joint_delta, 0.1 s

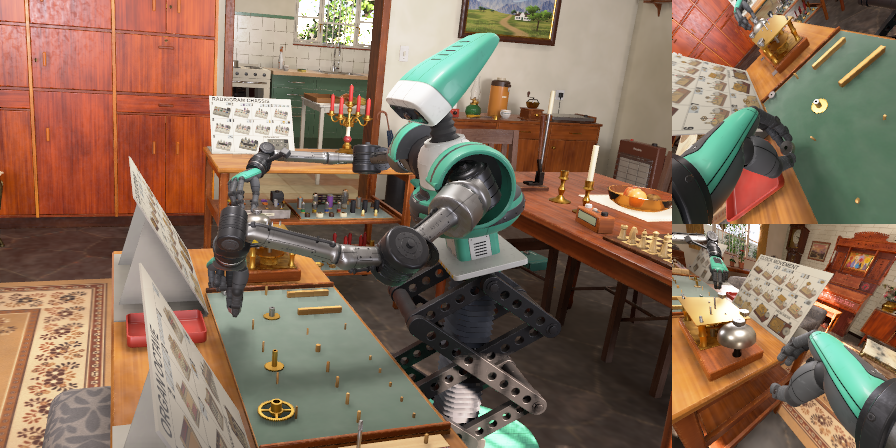R joints 62 68 -44 82 129 -61 -42, 580 -294 97, -5 52 -85, 72 61 32, 37, tips 15 21 124, 24 73 126, 6 73 125, -10 41 66, -21 40 59. L joints 73 42 -28 55 86 -103 -83, 603 355 63, 0 0 -100, -6 100 0, 17, tips 16 -31 124, 24 -63 125, 6 -62 125, -10 -41 58, -22 -40 53. Torso joints 134. Base. Camera 603 1579 595, -15 -95 -27, -99 13 8

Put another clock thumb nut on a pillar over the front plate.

R500500500501500500500499t500500500m500499500l499500499 L475515503613529510600485t500483495i498509497m500510496r500500498l500499499 B500500500
